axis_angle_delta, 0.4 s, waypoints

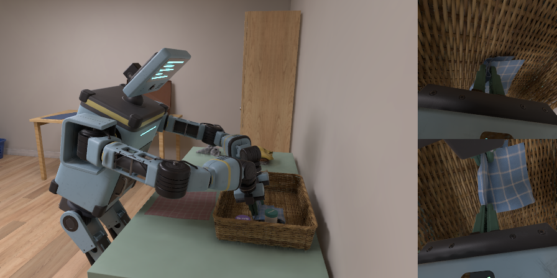R 617 -59 41, 24 25 -94, 97 -3 24, 3. L 636 37 39, 25 -15 -96, 97 0 25, 9. Base. Camera 633 -1162 622, -18 95 -25, 98 19 1

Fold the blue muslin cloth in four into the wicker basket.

right position: -0.9 -0.1 -0.5; rotation: -0.53 0.77 -0.34 0.2; gripper: 0.0
left position: -0.8 0.1 0.0; rotation: -0.01 0.78 -0.63 0.1; gripper: 0.5
base: 0.0 0.1 0.0
